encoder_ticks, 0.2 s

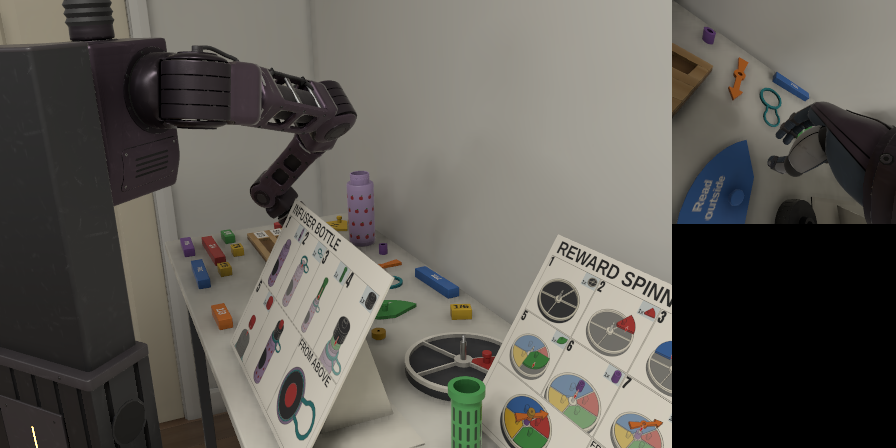R joints 79 10 -128 81 59 -80 149, 501 -89 74, 0 -1 -100, 49 -87 1, 25, tips 13 21 105, 20 58 105, 5 58 105, -8 34 55, -17 32 50. Torso joints 748. Base. Camera -650 -772 596, 83 46 -31, 47 -88 -5
2952,2160,586,2972,2723,1140,3745,25,13,21,105,20,58,105,5,58,105,-8,34,55,-17,32,50,748,0,0,2048

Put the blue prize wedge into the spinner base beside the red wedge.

2922,2086,583,2957,2718,1125,3768,25,13,20,105,20,58,105,5,58,105,-8,34,55,-17,32,50,748,0,0,2048
